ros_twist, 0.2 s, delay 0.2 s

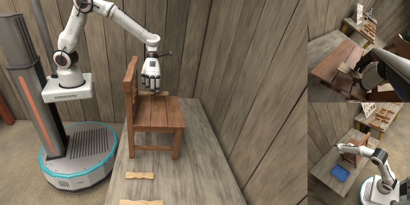R 558 -310 322, 0 -1 -100, -32 -95 1, 28, tips 21 38 177, 34 86 178, 9 88 178, -14 58 84, -30 58 76. Base. Camera 283 -1116 780, 27 80 -53, 95 -30 4

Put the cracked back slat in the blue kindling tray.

twist: {linear: {x: -0.002, y: 0.002, z: 0.038}, angular: {x: 0.00, y: 0.00, z: 0.00}}
gripper: {position: 0.013}
thumb: {thumb_x: 0.000, thumb_y: 0.000, thumb_z: 0.000}
index: {index_x: 0.000, index_y: 0.000, index_z: 0.000}
middle: {middle_x: 0.000, middle_y: 0.000, middle_z: 0.000}
ring: {ring_x: 0.000, ring_y: 0.000, ring_z: 0.000}
little: {little_x: 0.000, little_y: 0.000, little_z: 0.000}
cmd_vel: {linear: {x: 0.000, y: 0.000}, angular: {z: 0.00}}
